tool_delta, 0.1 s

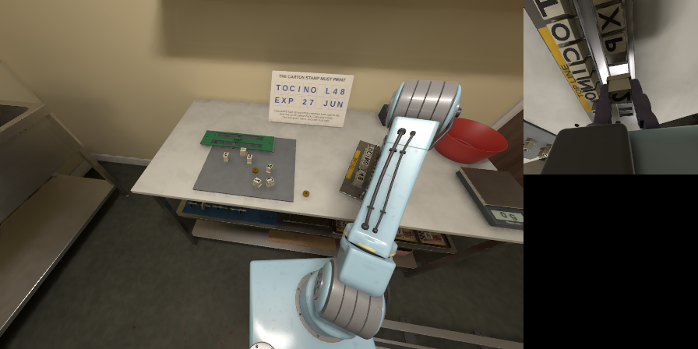R 505 568 551, 5 100 8, 86 0 -51, 25. Base. Camera 1450, 0 78 63, 100 0 0

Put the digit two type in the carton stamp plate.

R499501502500500501475 B500500500
